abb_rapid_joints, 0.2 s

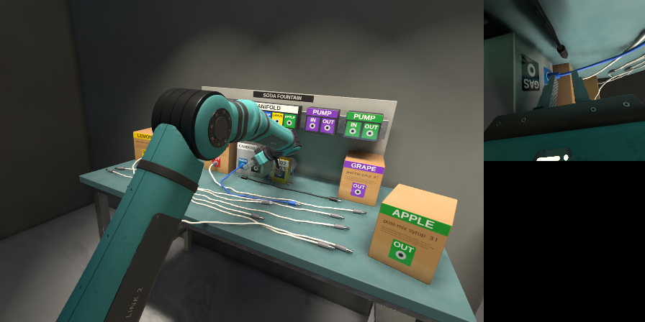R joints 13 31 77 54 73 -108, 982 -37 847, 26 74 -62, -96 26 -9, 26. Base. Camera 8 -289 1198, 91 27 -31, 30 -95 6
MoveAbsJ [13.2,31.3,77.3,54.4,73.5,-108.3], vmax, fine, tool0;
g_MoveTo 26.3;
Set_base [0.0,0.0,0.0];

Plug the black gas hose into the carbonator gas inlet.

MoveAbsJ [12.7,31.9,78.3,54.5,72.1,-108.7], vmax, fine, tool0;
